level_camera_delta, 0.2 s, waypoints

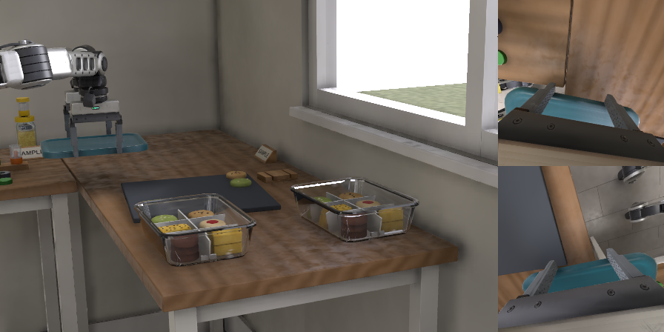R -377 376 1837, 0 100 -1, -96 0 -29, 93. L -439 376 2043, -1 100 1, 96 0 29, 93. Base. Camera 1268, -1 22 97, 100 3 0

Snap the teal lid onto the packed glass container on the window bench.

R498499504502501500499 L501499495499501500501 B509500486
